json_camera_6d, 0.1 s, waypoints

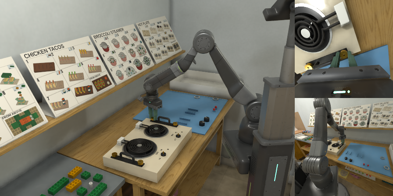R 34 114 1629, 4 92 39, -69 -26 67, 24. Base. Camera 830, -3 -92 -39
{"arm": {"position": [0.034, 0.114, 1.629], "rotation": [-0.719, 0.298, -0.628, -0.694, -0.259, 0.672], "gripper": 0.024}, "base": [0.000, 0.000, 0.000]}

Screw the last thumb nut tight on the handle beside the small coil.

{"arm": {"position": [0.033, 0.115, 1.630], "rotation": [-0.961, 0.142, -0.238, -0.275, -0.367, 0.889], "gripper": 0.000}, "base": [0.001, 0.000, 0.000]}
